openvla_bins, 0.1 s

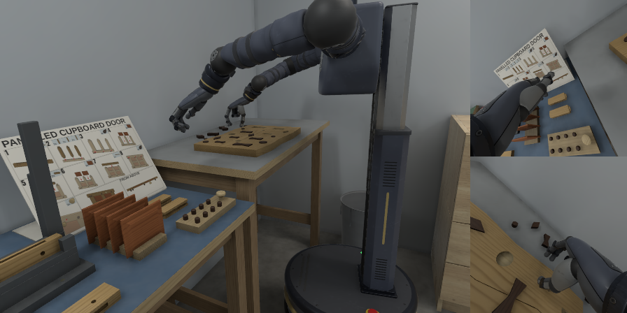R 1 -158 1420, -3 95 31, -92 -15 37, 43, tips 15 18 125, 24 77 126, 6 75 126, -10 40 66, -22 39 60. L -114 -73 876, 5 96 27, 95 3 -30, 0, tips 64 -96 80, 23 -81 105, 5 -84 111, -13 -78 106, -32 -69 91. Base. Camera 1133, -5 -96 -27

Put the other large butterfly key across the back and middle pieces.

121 124 145 127 111 123 101 128 130 128 128 127 128 128 128 128 128 128 128 128 128 128 128 128 128 128 128 128 0 128 128 128 128 128 128 128 128 128 128 128 128 128 128 128 128 128 128
